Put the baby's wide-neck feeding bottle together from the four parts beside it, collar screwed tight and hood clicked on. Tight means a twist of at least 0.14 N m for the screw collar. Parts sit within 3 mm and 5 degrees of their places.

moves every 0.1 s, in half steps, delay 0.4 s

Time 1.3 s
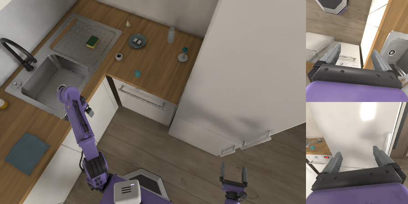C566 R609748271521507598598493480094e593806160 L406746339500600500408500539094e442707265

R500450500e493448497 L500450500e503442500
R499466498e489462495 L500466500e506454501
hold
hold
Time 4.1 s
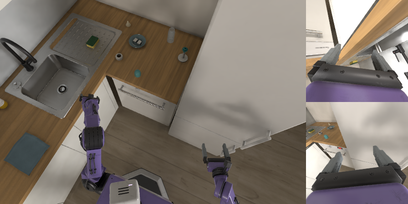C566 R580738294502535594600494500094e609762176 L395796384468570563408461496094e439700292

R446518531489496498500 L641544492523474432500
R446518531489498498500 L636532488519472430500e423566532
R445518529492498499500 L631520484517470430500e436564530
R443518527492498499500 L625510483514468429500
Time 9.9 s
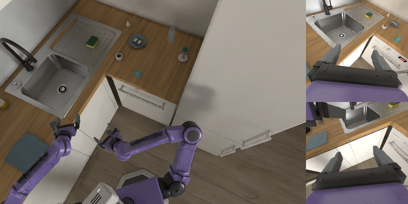C566 R429758312432549554562500579094e546719307 L383746327478550584597500525094e349730212

B500500577
L503498500 B500500573
R501498502 B500500569
B500500564
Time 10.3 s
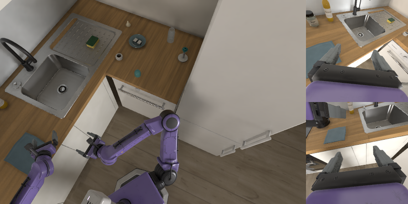C566 R406758296420549535540500592094e520719320 L357746299458550575587500549094e353730179

L501500502 B500500559
B500500553
R501500502 B500500547
L501500502 B500500540
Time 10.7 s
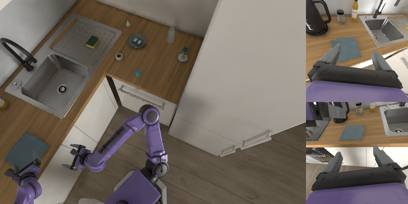C566 R391758280415549519522500598094e496719327 L343746274444550566576500565094e363730153

B500500533
B500500526
R501500502 B500500519
L500500503500502500500 B500500512
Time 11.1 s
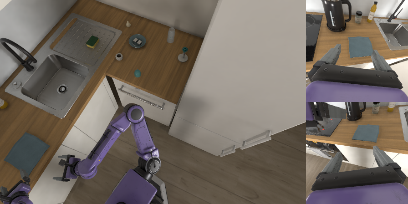C566 R379758263413549503503500600094e477719328 L333746248433550554563500578094e374730135

R502500503 L501500504
hold
hold
hold
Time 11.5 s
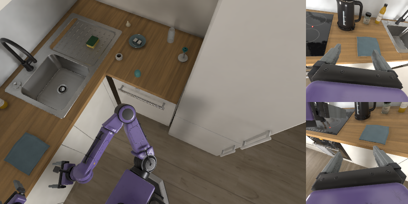C566 R376758255413549496495500600094e468719328 L331746236428550548556500583094e380730127

hold
hold
B501500498
B504500493
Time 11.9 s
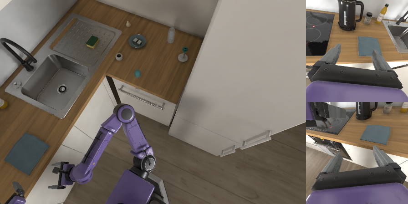C566 R375758254413549495494500600094e467719328 L331746235428550548556500583094e381730126

B508500486
B513500478
R498502504 L498502504 B517500470
B521499463
B525499457
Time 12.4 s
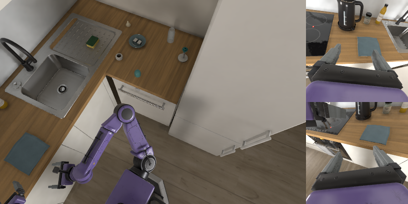C566 R375757255413549496495500600094e467719328 L331746236429550549557500582094e380730127

L501500504 B529499452
R500500503 B532498446
R500500503 B535498439
L501500504 B538498435
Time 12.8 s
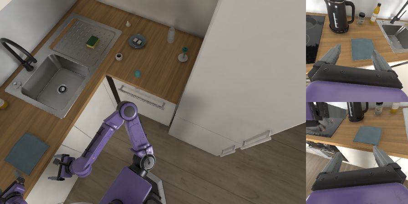C566 R373758267413549503503500600094e471719332 L327746252433550555563500577094e367730139

B541497431
B543497425
B545497423
B547496420
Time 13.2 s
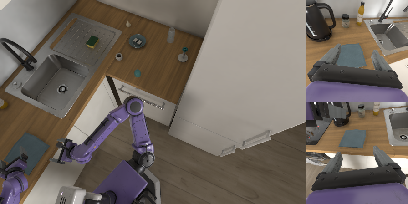C566 R372758291415549517519500598094e479719339 L325746283443550565575500566094e346730165

B548496416
R504500502 L504500502 B549496416
B550496416
B550496415
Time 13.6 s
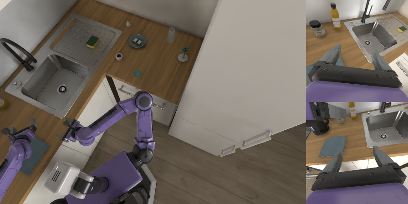C566 R377758322420549535540500592094e492719347 L329746325458550575587500549094e324730205

B550496415
B550496415
B549496416
B547496419
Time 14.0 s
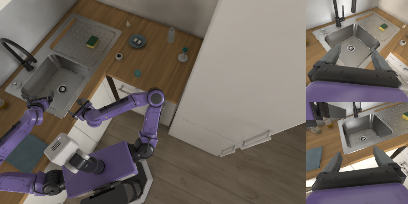C566 R391758356431549553561500579094e509719351 L345746371478550584597500526094e311730256

L502498499 B546496422
B544496425
B542496429
B539497434
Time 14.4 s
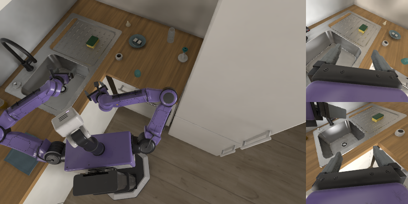C566 R413758386447549569579500561094e526719352 L373746412500550586600500500094e311730310

B536497440
R499498498 L498498497 B533497445
B530497450
B526498457
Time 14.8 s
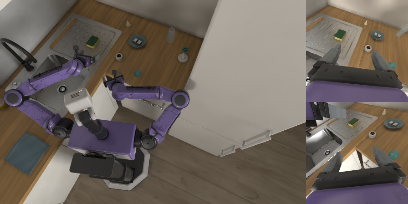C566 R439758408464549579591500541094e541719348 L406746442519550584597500477094e322730357

R499500498 B522498464
B519498471
B515499477
R497500500 B510499484
